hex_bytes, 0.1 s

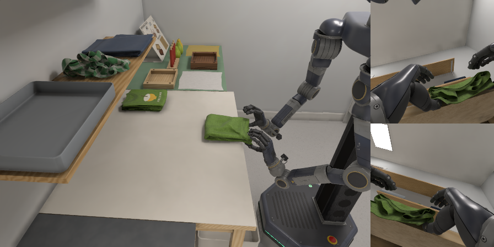R 292 690 1014, -92 -11 -37, 10 -99 4, 57, tips 15 11 124, 21 83 126, 4 83 125, -13 83 122, -28 86 109. L 279 692 863, -82 -16 55, -13 99 9, 60, tips 15 -9 124, 21 -85 125, 4 -85 125, -12 -85 122, -28 -87 109. Base. Camera 1505, -1 57 82, 100 2 0

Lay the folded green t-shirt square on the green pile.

80080080081C7F18096768008008008008008008008008008007E68047FF7E78008008008007DF7F17FE60B800800800800800800800800800800812800800814800800800800
